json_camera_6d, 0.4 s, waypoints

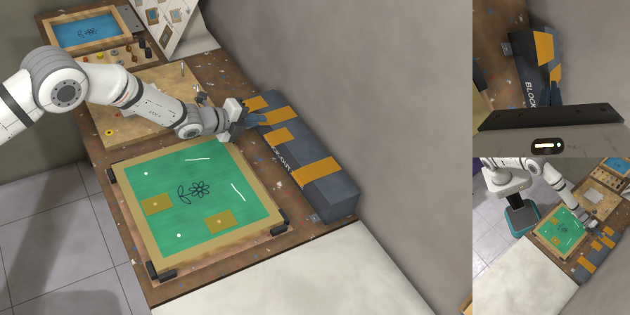R 65 -100 1312, 83 -6 56, 34 -74 -58, 0. Base. Camera 990, 3 -68 -74
{"arm": {"position": [0.065, -0.100, 1.312], "rotation": [-0.448, -0.670, 0.593, 0.341, -0.741, -0.579], "gripper": 0.000}, "base": [0.000, 0.000, 0.000]}

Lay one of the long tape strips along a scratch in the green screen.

{"arm": {"position": [0.079, -0.121, 1.299], "rotation": [-0.448, -0.670, 0.592, 0.342, -0.740, -0.579], "gripper": 0.000}, "base": [0.000, 0.000, 0.000]}
